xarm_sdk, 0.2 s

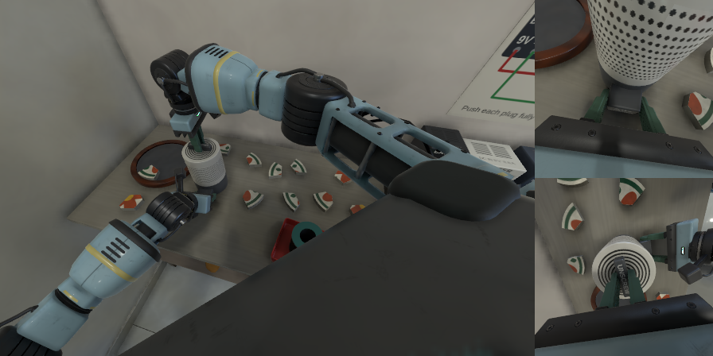R 647 -89 946, 0 1 -100, -79 61 0, 15. L 589 -45 787, 55 -42 -72, -61 -80 0, 50. Base. Head -30 51. Camera 158 -38 1351, 54 -31 -78, -50 -87 0
right.set_servo_cartesian([646.8, -88.6, 945.7, 179.8, 0.3, -127.4])
right.set_gripper_position(119)
left.set_servo_cartesian([589.0, -44.5, 786.8, -179.7, -44.0, -37.5])
left.set_gripper_position(385)
base.move(0.0, 0.0, 0.0)
head.move(-29.9, 51.2)

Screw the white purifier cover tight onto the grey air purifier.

right.set_servo_cartesian([647.0, -88.3, 945.8, 179.8, -0.2, -127.8])
right.set_gripper_position(0)
left.set_servo_cartesian([588.9, -44.6, 786.6, -179.4, -44.0, -37.8])
left.set_gripper_position(309)
base.move(-0.1, 0.0, 0.0)
head.move(-29.8, 51.2)
